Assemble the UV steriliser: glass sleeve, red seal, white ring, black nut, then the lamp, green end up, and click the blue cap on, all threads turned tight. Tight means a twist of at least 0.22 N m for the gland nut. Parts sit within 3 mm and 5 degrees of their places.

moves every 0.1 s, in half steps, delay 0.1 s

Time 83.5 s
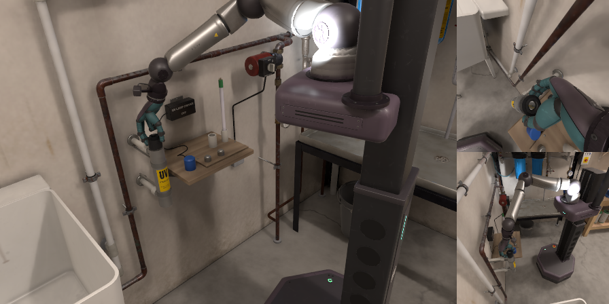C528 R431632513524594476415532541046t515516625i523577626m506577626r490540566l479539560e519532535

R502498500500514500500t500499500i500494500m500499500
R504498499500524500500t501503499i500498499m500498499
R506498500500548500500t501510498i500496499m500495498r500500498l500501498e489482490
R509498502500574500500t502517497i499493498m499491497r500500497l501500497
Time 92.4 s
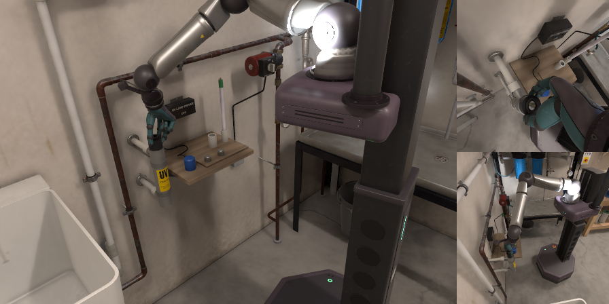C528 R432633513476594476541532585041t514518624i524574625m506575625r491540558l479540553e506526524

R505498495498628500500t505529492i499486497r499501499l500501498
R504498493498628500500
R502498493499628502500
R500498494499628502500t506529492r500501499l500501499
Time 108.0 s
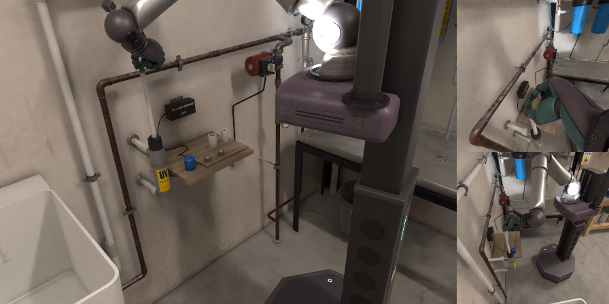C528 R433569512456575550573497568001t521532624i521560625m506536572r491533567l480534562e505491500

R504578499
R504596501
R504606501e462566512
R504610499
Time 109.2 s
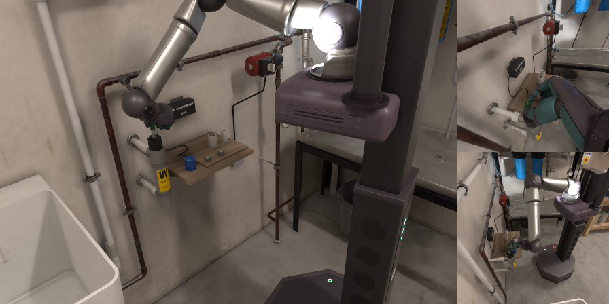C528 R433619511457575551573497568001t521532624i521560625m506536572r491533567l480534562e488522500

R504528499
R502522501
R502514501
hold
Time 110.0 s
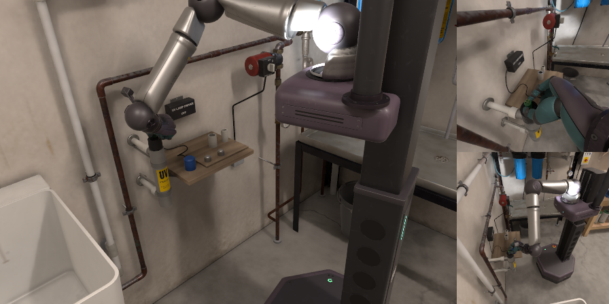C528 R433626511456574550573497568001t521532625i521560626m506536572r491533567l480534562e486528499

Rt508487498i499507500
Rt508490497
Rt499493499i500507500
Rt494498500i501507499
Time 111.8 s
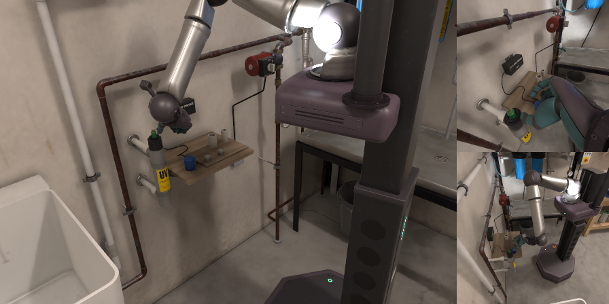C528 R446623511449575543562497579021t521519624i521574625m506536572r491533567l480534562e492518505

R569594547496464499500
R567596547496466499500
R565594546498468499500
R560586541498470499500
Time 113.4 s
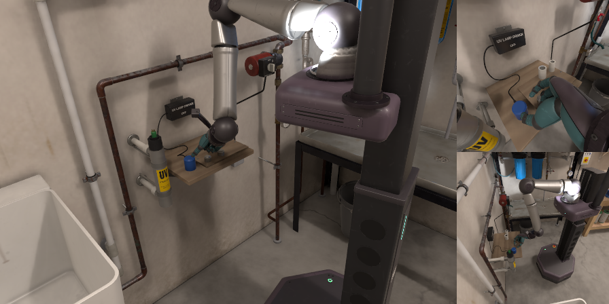C528 R465652525438576519529500596021t521519624i521574625m506536572r491533567l480534562e498533518

hold
hold
Rt494496500i503505501m499503520r500506496l499504497
Rt494491500i503509500m500541551r499507499
Rt495492500i502508500
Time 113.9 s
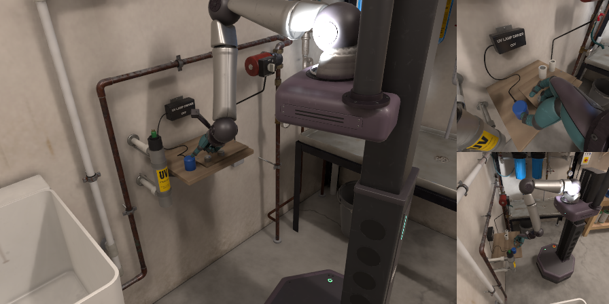C528 R465652525438576519529500596022t520518624i522575625m505535577r491534566l480535561e498533518

Rm501537526l500501500
Rm501520506l500501500
Rr500501500
Rl500501500
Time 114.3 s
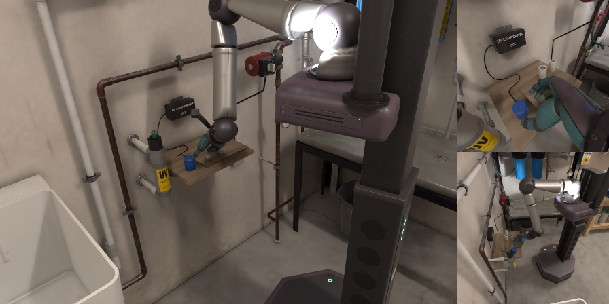C528 R465652525438576519529500596055t515511625i524583625m506578624r490540566l479538559e498533518

hold
R500500502
R493510504
R483522504
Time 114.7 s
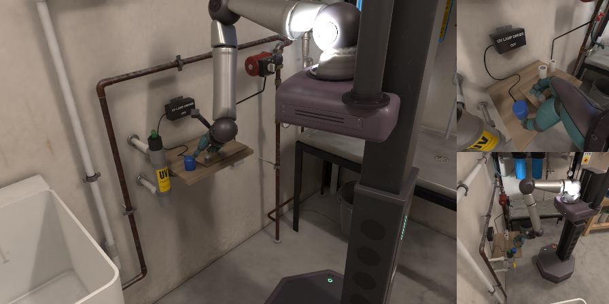C528 R465652525438576519529500596058t515510624i524583625m506583625r490540566l478539559e498533518

R473534507
R467540508
R471536509
R479528507
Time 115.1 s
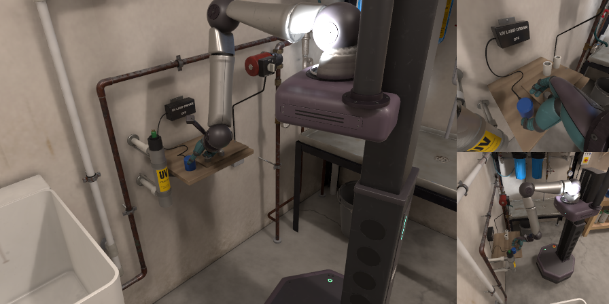C528 R460658526438576519529500596058t515510624i524583625m506583625r490540566l478539559e497538517

R487518505
R490512502
R494508501
hold
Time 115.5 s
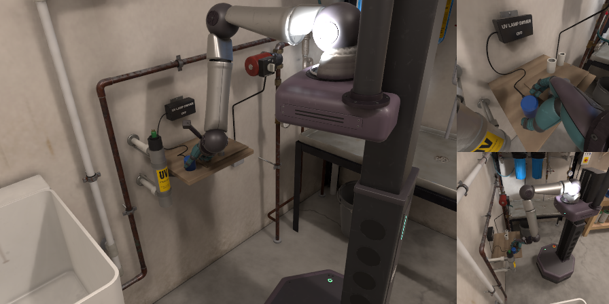C528 R457662527438576519529500596058t515510624i524583625m506583625r490540566l478539559e496542516

hold
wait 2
Rt500512500i500488500m500488500
hold
Rt500512500i500488500m500488500
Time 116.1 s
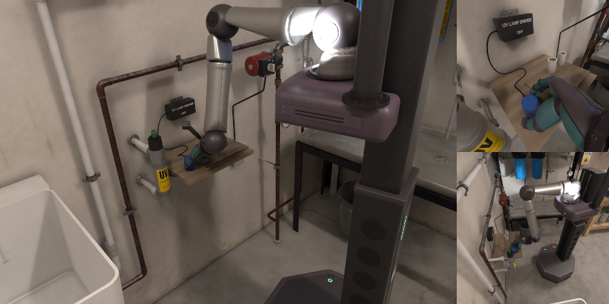C528 R457662527438576519529500596053t515512625i524581625m506581625r490540566l478539559e495543516

Rt500503499i500498500m500499500
Rt501515496i499494498m500495498r500500498l501500499
Rt502528492i498488497m499489496r500500497l501500497
Rt503533489i498484496m499485495
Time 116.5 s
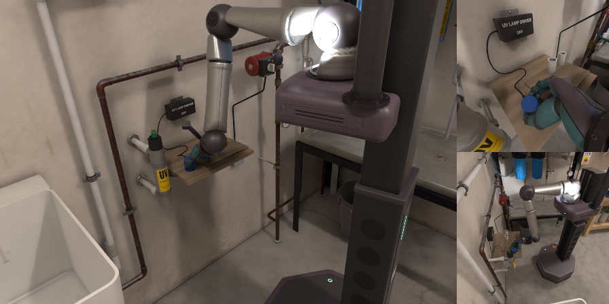C528 R457662527438576519529500596037t515521624i524573625m506573625r490540566l479539559e496543516

Ri498483496r500500497l501500497
R502490500t503533489i498480495m500483494r500500497
R502474500l501501498
R500454500i498481495r500500497l500500498
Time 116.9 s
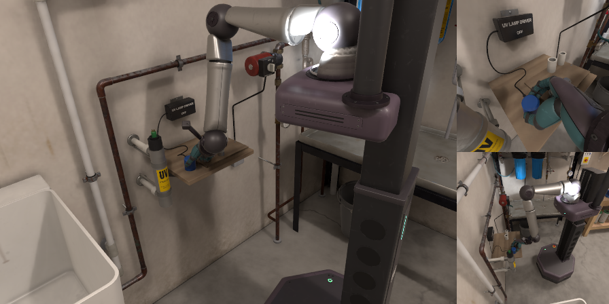C528 R457662527438576519529500596034t515523624i524572625m506572625r490540562l479539556e496542516

R499436496
R491420490t503532489i498483496m500485495r500501497l500500498
R484406477t503531490i498484496m500486495r500501497l500501498
R475396467t503530490
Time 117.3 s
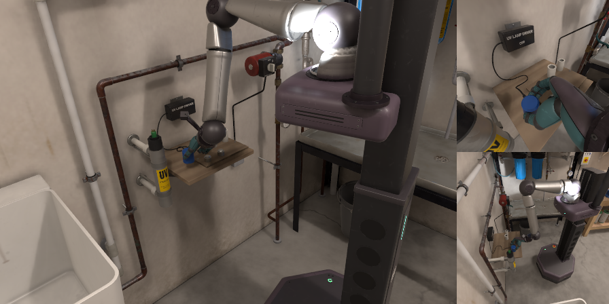C528 R456652526438577519529500596034t515522624i524571625m506571625r490540559l479539553e496533516

R469390460t502529491r500501498l500501499
R467388459i498485496m499487496l500501499
R469386458t502528491r500501499
R469392458
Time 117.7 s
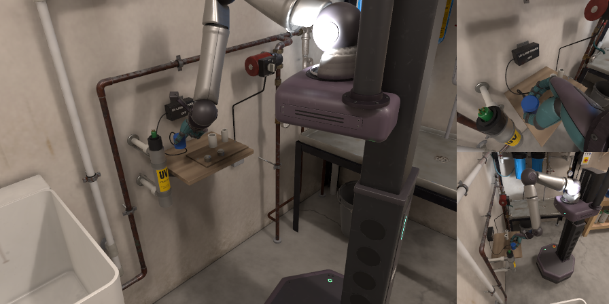C528 R451633520438576519529500596034t515522624i524571625m506571625r490541557l478541551e498516512

R467402457r499502499l500501500e520428472
R469424458
R473448466
R482470476
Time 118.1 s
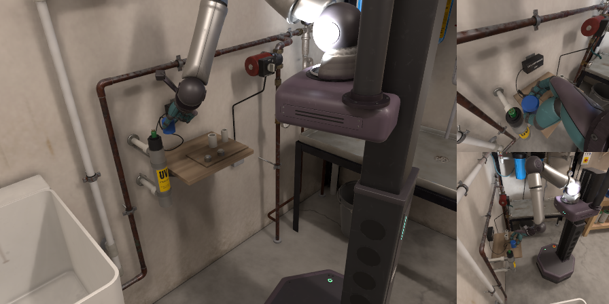C528 R445616512438577519529500596034t515522624i523572625m505571625r490543556l478542551e501503507

R490486486
hold
hold
R502498501
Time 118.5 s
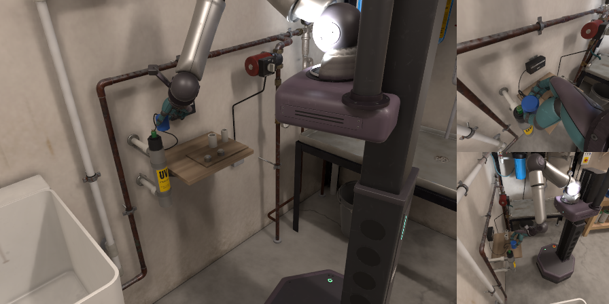C528 R442612509438576519529500596034t515522624i523572625m505571625r490543556l478542551e501501505

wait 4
R504498501
hold
hold
R489498507500500498500t502532489i498482495m500485495
R476498510t502533489m500484495
R462498514499500496500t502534488
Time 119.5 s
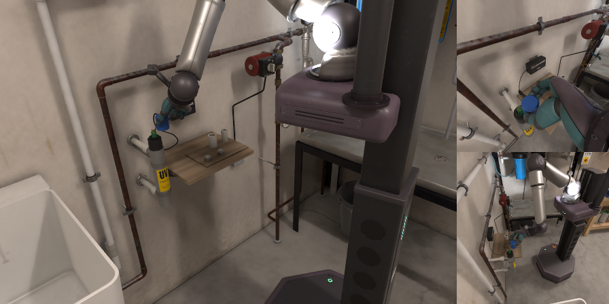C528 R441612509439577519529500596034t515522624i523571625m505571625r490543556l478542551e501501505

R460500514m500484494
R464504513501500496500
R472510511
R483518506
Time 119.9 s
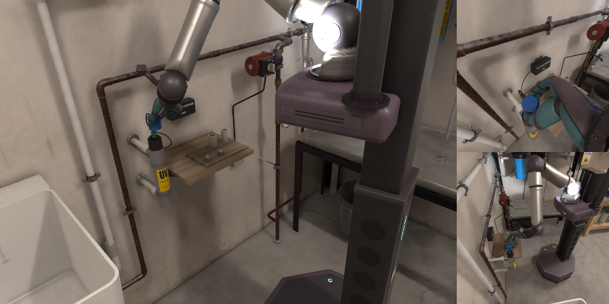C528 R434613512441578519529499596034t514522624i523571625m505571625r490543556l478542551e499502505

R495524503
R502530500
R504530499
R502526500
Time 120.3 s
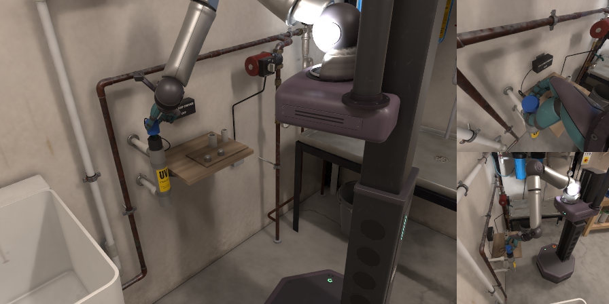C528 R432618512441579519529499596034t514522624i523571625m505571625r490543556l478542551e497506504

R502520501
hold
R504504501
hold
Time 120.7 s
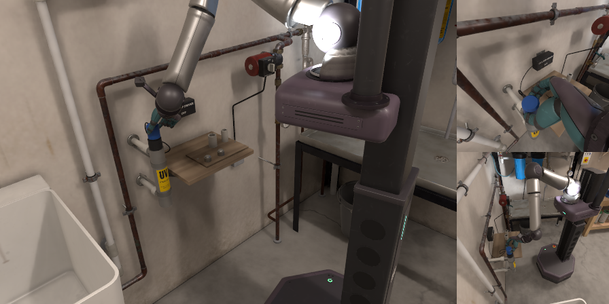C528 R432621512441578519529499596034t514522624i523571625m505571625r490543556l478542551e495510504

hold
hold
R502504500
R502510500
R502514501
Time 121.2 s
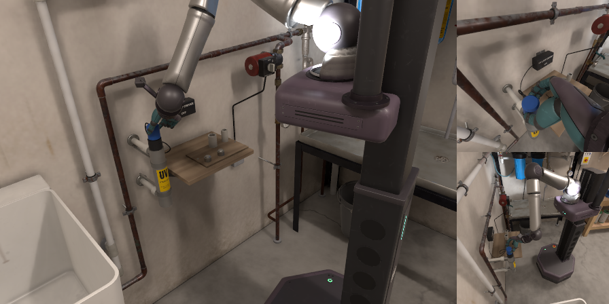C528 R432622512441578519529499596034t514522624i523571625m505571625r490543556l478542551e495510504

R504514501
R504518499
R502522500
hold
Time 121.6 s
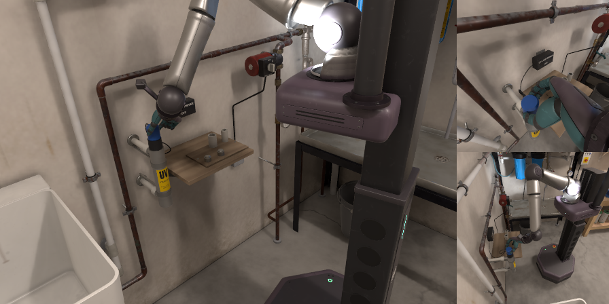C528 R432623512440578520529498596034t517522624i523571625m506571624r490543556l478542551e494511504

Rt502534488m500485495
hold
hold
R502510500
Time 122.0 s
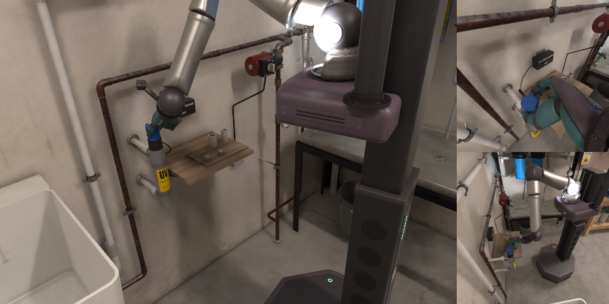C528 R432623512440578520529498596034t518522624i524571625m507571624r490543556l478542551e494512504

R502502500
R502496500
R502492500
hold
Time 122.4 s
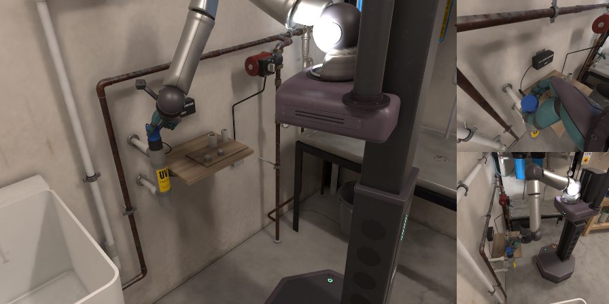C528 R432623512441578519529498596034t517522624i523571625m506571624r490543556l478542551e495511504

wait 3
Rt502527492i499487497m500488496
Rt501509498i500495499m500496499
Rt500499500i500501500m500501500
R502496500500502500500t500497500i500503500m500503500
R502494500t500495500i500505500m500505500
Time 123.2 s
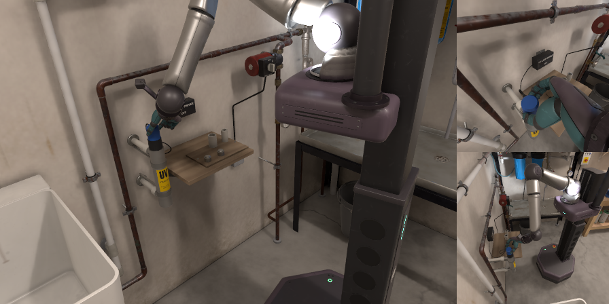C528 R432622512441579519529499596038t517520624i523573625m506572625r490543556l478542551e495511504

R506492499500500500500t499487499i500513499m500513500r500498504l501498503
R518482498t499490500i500510500r500499503l500499503
R529466493500498500500t499494500i500505500m500506500r500498507l500499504
R541446484t499500500r500499504l500499502
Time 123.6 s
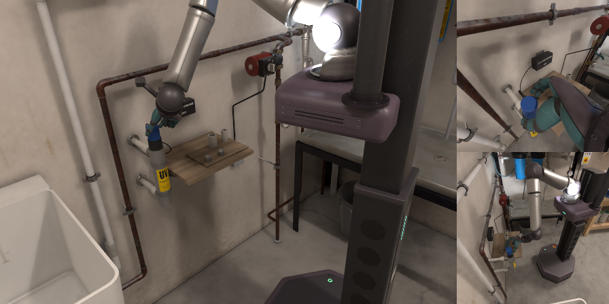C528 R433620512441579519529499596060t516509624i524584625m506584625r490542559l478541554e495509504

R547428472r500500504l501498504e536436497
R549412455r500500502
R547402441r500500502l501499503
R545402433r500500502
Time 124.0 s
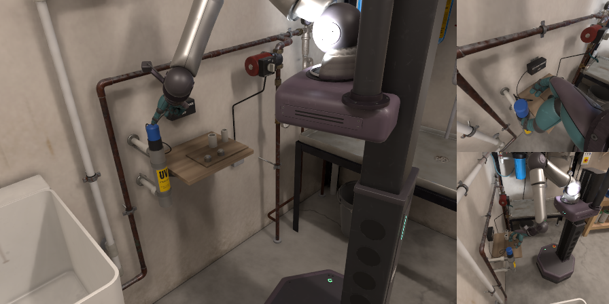C528 R441607506441579519529499596059t515510624i524584625m506584625r490541564l478539558e501499503

R542408436r500500502l500500502
R534426448r500499501
R524446463
R516470480
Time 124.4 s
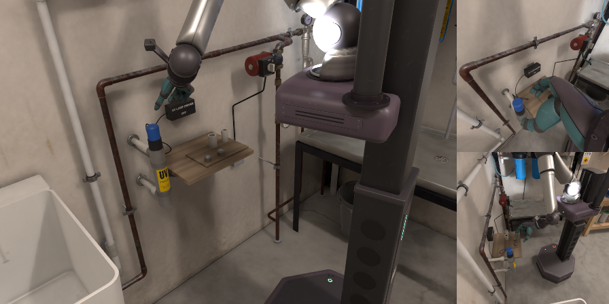C528 R448592495441579519529499596059t515510624i524584625m506584625r490540566l478539560e509485497

R508486492
hold
hold
hold
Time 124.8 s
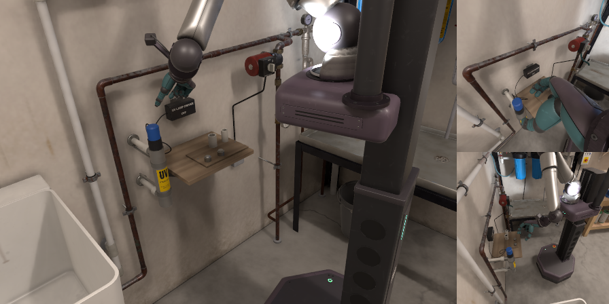C528 R449589494441579519529498596059t515510624i524584625m506584625r490540566l478539560e511482495

hold
hold
hold
hold
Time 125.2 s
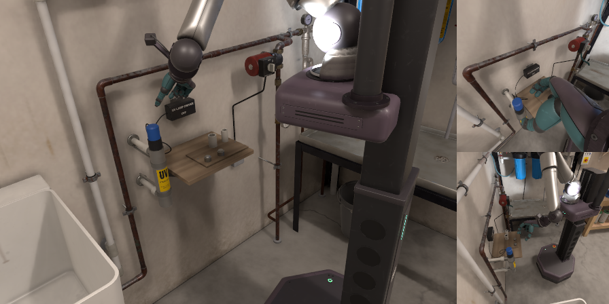C528 R449589494441579519529499596059t515510624i524584625m506584625r490540566l478539560e511482495

hold
hold
hold
hold
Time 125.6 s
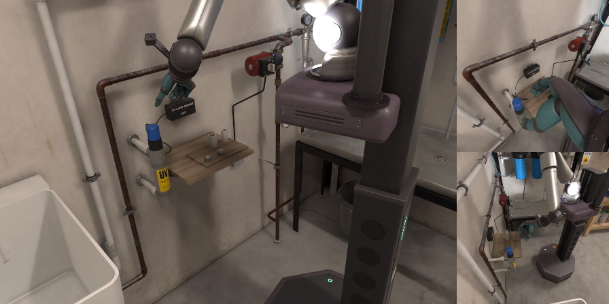C528 R449589494441579519529499596059t515510624i524584625m506584625r490540566l478539560e511482495

done
